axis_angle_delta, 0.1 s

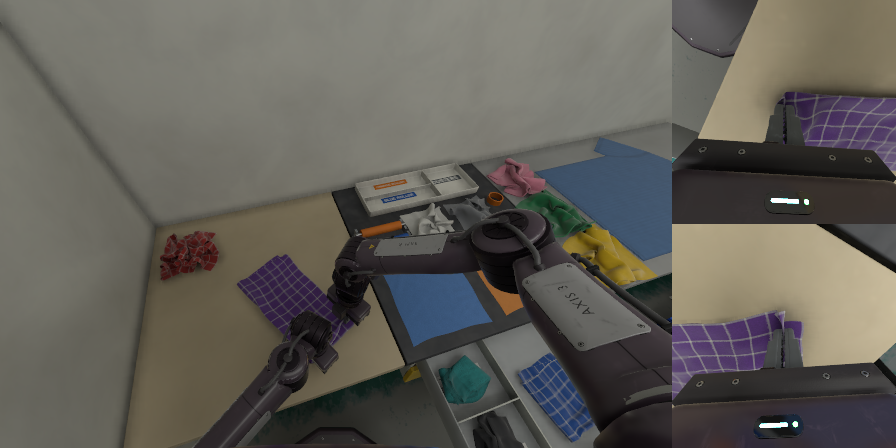R 455 -26 824, -2 5 -100, -69 -72 -2, 2. L 353 50 829, 8 1 -100, 69 72 6, 2. Base. Head 0 49. Camera 134 0 1592, 66 0 -75, 0 -100 0

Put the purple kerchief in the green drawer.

right position: 0.1 0.2 -0.3; rotation: -0.98 -0.10 -0.16 0.3; gripper: 0.3
left position: 0.0 0.0 -0.2; rotation: 0.67 -0.03 0.75 0.1; gripper: 0.3
base: 0.0 0.0 0.0
